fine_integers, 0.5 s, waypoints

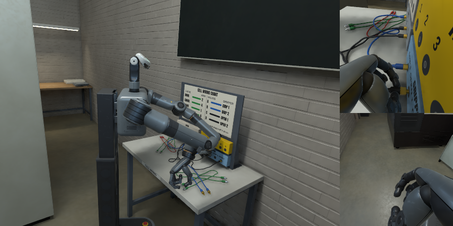R 291 -491 225, 19 -48 -86, -98 -4 -20, 8, tips 17 29 108, 25 63 109, 6 44 75, -13 40 67. L 613 166 46, 50 34 -80, 75 -62 22, 0, tips 13 -34 108, 25 -55 110, 6 -45 63, -14 -43 57. Base. Camera 112 -1295 807, 12 95 -27, 99 -11 6
29056,-49097,22544,19987,-20211,7277,841,1715,2868,10810,2545,6342,10899,560,4377,7511,-1312,4045,6699,61321,16551,4622,-25878,-13342,-9764,0,1323,-3424,10842,2462,-5499,11014,560,-4530,6325,-1357,-4313,5689,0,0,0

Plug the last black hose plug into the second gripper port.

29054,-49062,22557,20033,-20133,7341,974,1666,2814,10816,2503,6417,10907,560,4365,7424,-1308,4046,6745,62822,16977,4937,-25870,-13268,-9942,0,1984,-5596,9523,2265,-3344,9443,560,-4531,6306,-1359,-4302,5679,2,0,-6
